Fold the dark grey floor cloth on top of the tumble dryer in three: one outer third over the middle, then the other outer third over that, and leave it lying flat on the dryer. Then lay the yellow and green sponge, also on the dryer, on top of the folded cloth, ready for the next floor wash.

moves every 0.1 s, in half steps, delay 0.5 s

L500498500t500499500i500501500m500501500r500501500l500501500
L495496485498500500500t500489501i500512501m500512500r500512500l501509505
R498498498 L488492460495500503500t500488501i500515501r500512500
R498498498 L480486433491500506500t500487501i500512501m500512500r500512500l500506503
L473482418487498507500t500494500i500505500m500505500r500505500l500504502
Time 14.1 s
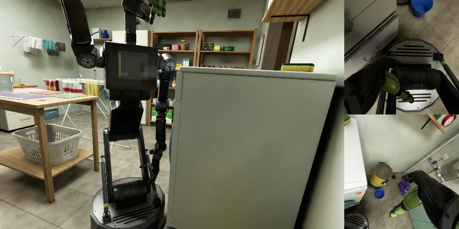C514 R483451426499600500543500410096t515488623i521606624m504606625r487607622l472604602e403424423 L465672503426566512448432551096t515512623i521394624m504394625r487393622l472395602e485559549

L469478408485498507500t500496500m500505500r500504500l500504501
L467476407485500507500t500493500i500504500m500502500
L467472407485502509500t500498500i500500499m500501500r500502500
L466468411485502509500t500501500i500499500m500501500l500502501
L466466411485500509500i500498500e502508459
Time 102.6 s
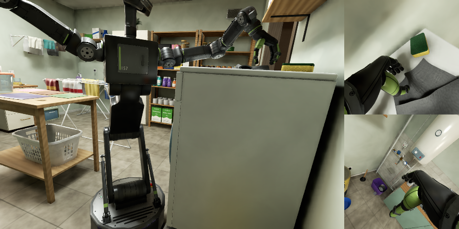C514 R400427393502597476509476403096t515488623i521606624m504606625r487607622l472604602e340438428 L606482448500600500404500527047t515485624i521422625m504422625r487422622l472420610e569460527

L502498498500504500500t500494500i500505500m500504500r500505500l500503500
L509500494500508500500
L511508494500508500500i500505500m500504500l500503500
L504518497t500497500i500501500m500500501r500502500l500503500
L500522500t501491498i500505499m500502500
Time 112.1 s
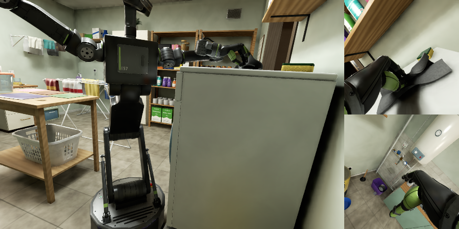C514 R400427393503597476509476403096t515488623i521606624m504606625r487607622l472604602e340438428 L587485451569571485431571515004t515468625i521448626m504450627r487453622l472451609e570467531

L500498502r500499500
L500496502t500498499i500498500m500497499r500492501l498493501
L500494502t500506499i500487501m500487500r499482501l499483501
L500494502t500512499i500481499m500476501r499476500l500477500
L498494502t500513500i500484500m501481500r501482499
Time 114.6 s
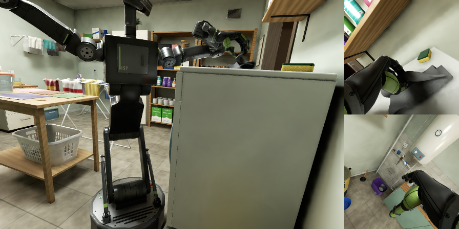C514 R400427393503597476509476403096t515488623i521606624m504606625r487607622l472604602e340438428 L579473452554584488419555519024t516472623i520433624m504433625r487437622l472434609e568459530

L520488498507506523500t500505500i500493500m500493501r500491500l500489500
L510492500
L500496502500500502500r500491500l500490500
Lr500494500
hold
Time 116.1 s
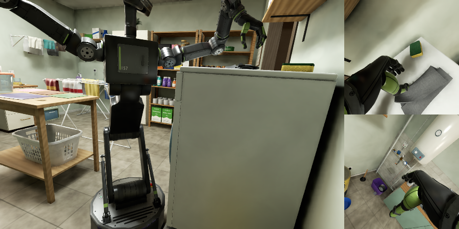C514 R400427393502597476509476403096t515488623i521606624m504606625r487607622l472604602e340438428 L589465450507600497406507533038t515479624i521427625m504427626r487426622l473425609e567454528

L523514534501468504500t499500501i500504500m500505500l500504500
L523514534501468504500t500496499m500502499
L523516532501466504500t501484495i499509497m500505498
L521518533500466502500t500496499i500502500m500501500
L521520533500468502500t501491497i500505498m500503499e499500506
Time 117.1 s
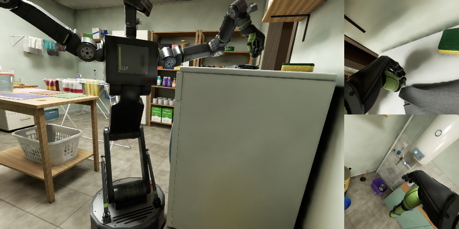C514 R400427393502597476509476403096t515488623i521606624m504606625r487607622l472604602e340438428 L600474465503600500402503481006t516461622i521441624m504439625r487438622l472436609e568457530

L468504504e497496507
L462496504e494482509
L460494504e493478506
L462494506e491478508
L464496505e491480508
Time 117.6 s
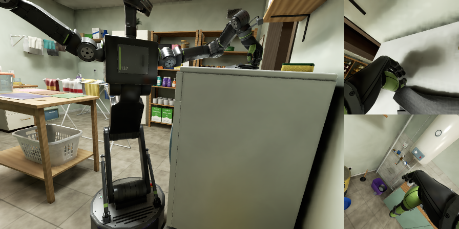C514 R400427393502597476509476403096t515488623i521606624m504606625r487607622l472604602e340438428 L602485470501600500406501465010t515465623i521439625m504439624r487438622l472436609e568459533

L466498505e493484506
L469502506e495488505
L469504506e495490507
L471504506e495490505
L482502504
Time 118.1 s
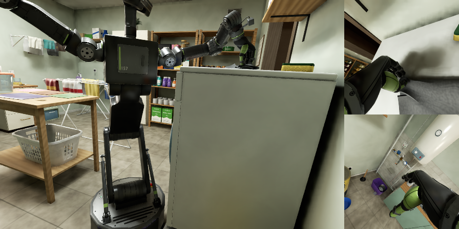C514 R400427393503597476509476403096t515488623i521606624m504606625r487607622l472604602e340438428 L593485471501600500406501465013t515467624i521439625m504439625r487438622l472436609e566456536

L494496501
L498480500
L500464500e490472500
L507446493
L511438485
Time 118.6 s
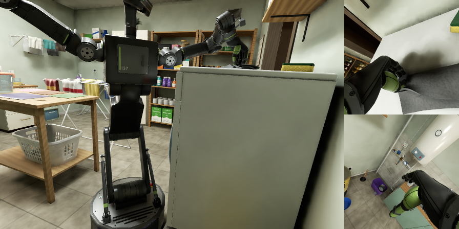C514 R400427393502597476509476403096t515488623i521606624m504606625r487607622l472604602e340438428 L585486472501600500406501466013t515467624i521439625m504439625r487438622l472436609e565452538

L508460490
L502486498
hold
hold
L497500505502508500500t500507500i500494500m500493500r500494500l500494500
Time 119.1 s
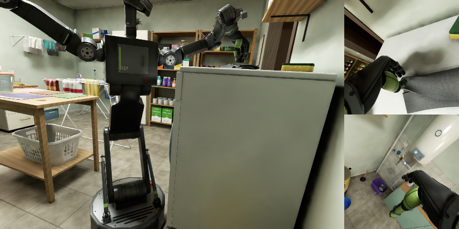C514 R400427393502597476509476403096t515488623i521606624m504606625r487607622l472604602e340438428 L586477471501600500406501465013t515467624i521439625m504439625r487438622l472436609e563447537

L497500505506516499500t500519500i500482500m500484500r500484500l499482500
L495502505510522500500t500522500i500479500m500478500r500479500l500480500
L495504505512526500500i500484500m500485500l501485500e509522504
L495504507512528498500m500492500
L495504507512528500500l500498500
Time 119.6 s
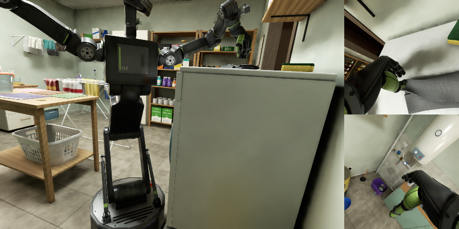C514 R400427393502597476509476403096t515488623i521606624m504606625r487607622l472604602e340438428 L587474470501600501406501466014t515467624i521438625m504439625r487437622l472436609e562444535

L493502507510530500500e506522509
L493502507510530500500e510532508
L493504507512528500500e507526507
L493504507512526498500e506522507
L495502505510522498500e507524505
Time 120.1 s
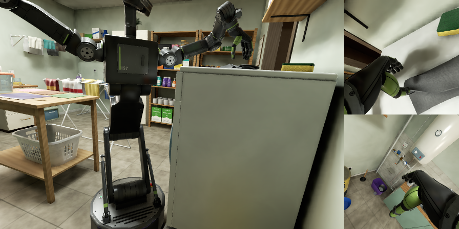C514 R400427393502597476509476403096t515488623i521606624m504606625r487607622l472604602e340438428 L586476471503599510401504489059t514490624i521416625m504416625r487416622l473414610e563448537

L497502505506516501500
hold
L498498502500502500500
hold
hold
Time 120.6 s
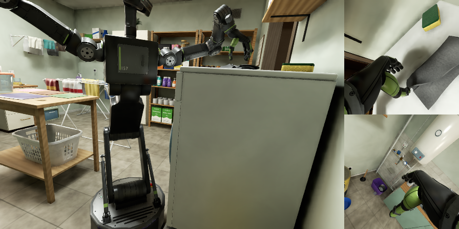C514 R400427393502597476509476403096t515488623i521606624m504606625r487607622l472604602e340438428 L585477473507598520401504516060t515491624i521416625m504416625r487416622l472414609e565455539

hold
hold
L496498501
hold
hold
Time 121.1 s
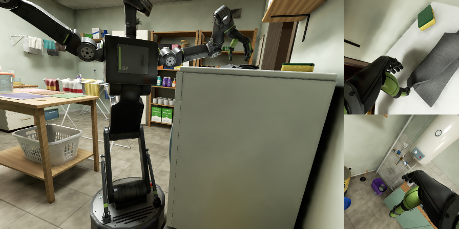C514 R400427393502597476509476403096t515488623i521606624m504606625r487607622l472604602e340438428 L585477473508597521402503522060t515491624i521416625m504416625r487416622l472414609e566457540

hold
L498516500
L498534500500502498500
L500536500
L500530502500500500500
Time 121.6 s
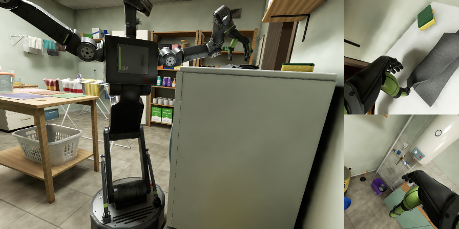C514 R400427393502597476509476403096t515488623i521606624m504606625r487607622l472604602e340438428 L585477473508597521402503521060t515491624i521416625m504416625r487416622l472414609e566457540

L498522502
L498512500
L498504500
hold
hold
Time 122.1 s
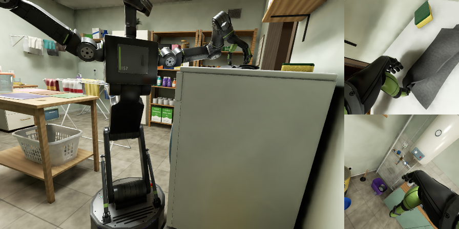C514 R400427393502597476509476403096t515488623i521606624m504606625r487607622l472604602e340438428 L585484473509597521403504522060t514491624i521416625m504416625r487416622l472414609e566460541

L493498507
L489496515
L489498516
L491502518
hold
